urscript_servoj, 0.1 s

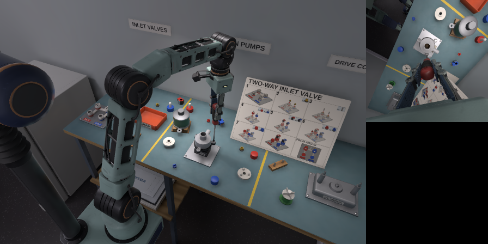R joints 3 16 -18 81 5 84 22, 488 -138 243, 0 1 -100, 69 72 0, 31. Torso joints 297. Base. Camera -224 -368 868, 65 35 -68, 45 -89 -2
servoj([0.0487, 0.2788, -0.3219, 1.4197, 0.0947, 1.4621, 0.3918])
rq_move(199)
set_torso([0.297])
set_base([0.000, 0.000, 0.0000])

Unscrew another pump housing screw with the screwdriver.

servoj([0.1041, 0.2753, -0.2514, 1.4240, 0.0717, 1.4584, -0.0994])
rq_move(255)
